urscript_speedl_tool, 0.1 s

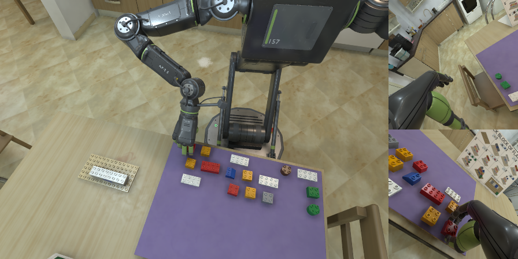R -21 710 373, -1 100 0, -23 0 -97, 25, tips 15 26 124, 24 66 125, 6 66 125, -10 40 62, -21 39 56. L 547 433 241, 0 100 0, 11 0 99, 96, tips 15 12 123, 21 -106 124, 4 -106 125, -13 -107 122, -28 -104 102. Base. Camera 738, -1 85 53, 100 1 0

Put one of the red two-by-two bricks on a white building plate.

speedl(in_tool([-0.020, 0.011, -0.055, 0.00, 0.00, 0.00]), a=5) # right
rq_move(228) # right
set_thumb([-0.005, -0.023, 0.020]) # right
set_index([0.001, 0.009, 0.010]) # right
set_middle([-0.002, 0.008, 0.011]) # right
set_ring([0.001, -0.001, -0.014]) # right
set_little([-0.002, 0.002, -0.012]) # right
speedl(in_tool([0.000, 0.000, 0.000, 0.00, 0.00, 0.00]), a=5) # left
rq_move(0) # left
set_thumb([0.000, 0.000, 0.000]) # left
set_index([0.000, 0.000, 0.000]) # left
set_middle([0.000, 0.000, 0.000]) # left
set_ring([0.000, 0.000, 0.000]) # left
set_little([0.000, 0.000, 0.000]) # left
set_base([0.000, 0.000, 0.00])
